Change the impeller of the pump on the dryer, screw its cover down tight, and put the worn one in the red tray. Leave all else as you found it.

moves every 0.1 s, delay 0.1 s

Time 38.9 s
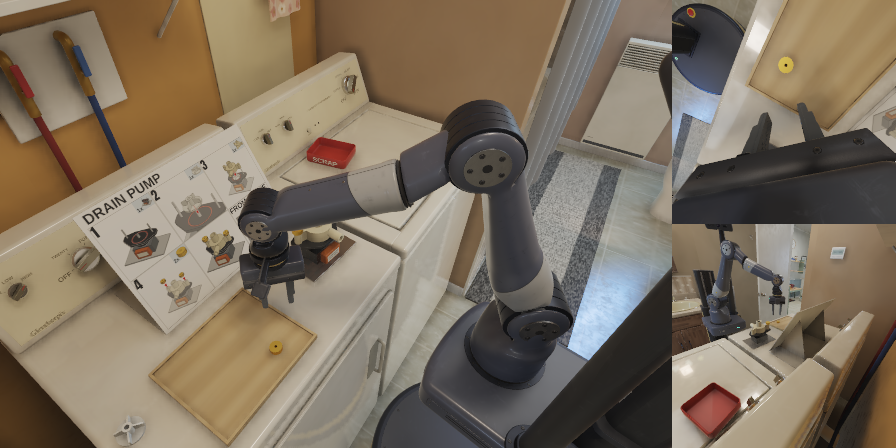C544 R473666371500600500401500486040e549571363

R505482536500551500500
R506483536500551500500
R506484537500550500500
R506485540500552500500
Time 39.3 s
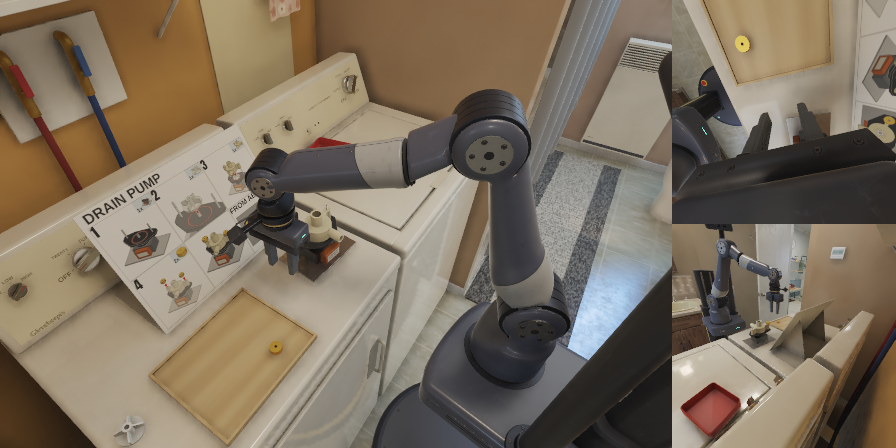C544 R475657389500600499425500567040e552570369

R506487542500552500500
R507489543500550500500
R507493542501544500500
R506498537501536500500
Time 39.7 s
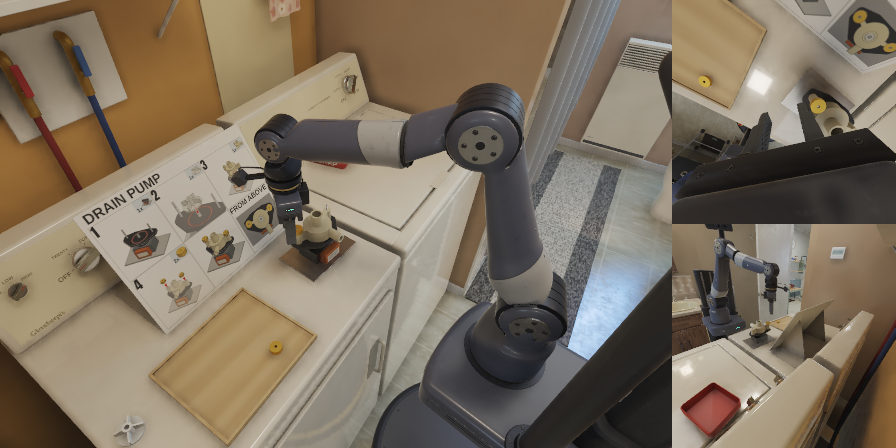C544 R477652405500600499484501599040e553571374

R504504525500524500500
R503508515500515500500
R502507506500507500500
hold
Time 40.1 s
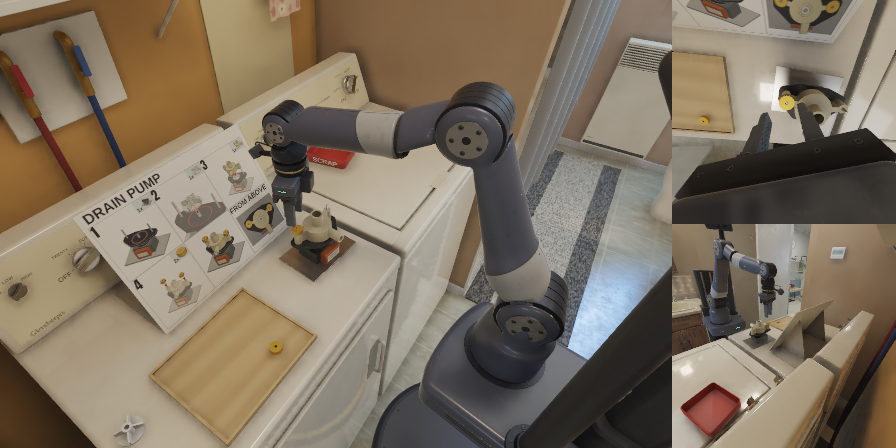C544 R478653416500600500524500597040e551573379

hold
hold
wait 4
R502508500500500500497
R502516500
